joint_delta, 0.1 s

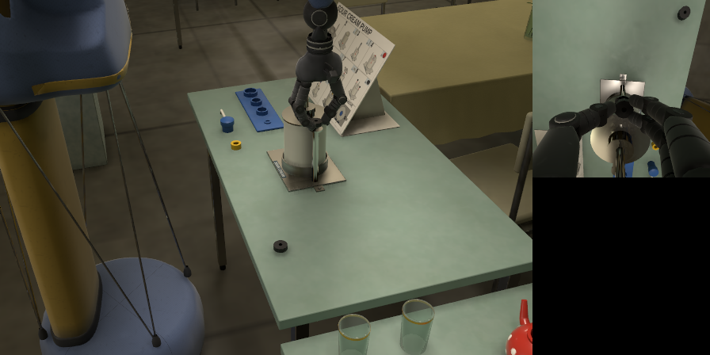R joints 104 46 -117 123 -70 -1 -24, 622 -245 189, 0 1 -100, -99 -14 0, 19, tips 0 -20 176, 15 21 178, -15 22 177. Torso joints 784. Base. Camera 336 -1520 876, 10 83 -55, 99 -14 -3

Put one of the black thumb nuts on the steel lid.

R501501500501500501496487t500499500i500500501m500500501 B500500500
